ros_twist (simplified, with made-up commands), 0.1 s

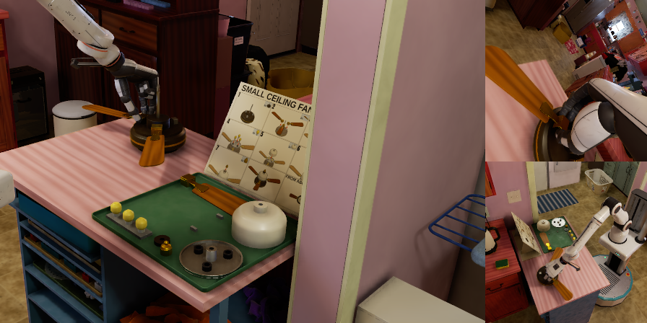R 744 -103 89, -1 -31 -95, 100 -5 1, 26, tips 21 43 176, 33 91 177, 8 91 177, -15 61 80, -31 59 72. Base. Camera -764 -1047 765, 84 33 -42, 39 -92 6

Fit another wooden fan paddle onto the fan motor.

twist: {linear: {x: 0.005, y: 0.004, z: 0.000}, angular: {x: -0.13, y: 0.02, z: 0.07}}
gripper: {position: 0.028}
thumb: {thumb_x: 0.005, thumb_y: -0.014, thumb_z: 0.004}
index: {index_x: 0.000, index_y: 0.013, index_z: 0.002}
middle: {middle_x: 0.001, middle_y: 0.012, middle_z: 0.002}
ring: {ring_x: 0.000, ring_y: 0.000, ring_z: 0.000}
little: {little_x: 0.000, little_y: 0.000, little_z: 0.000}
cmd_vel: {linear: {x: 0.000, y: 0.000}, angular: {z: 0.00}}
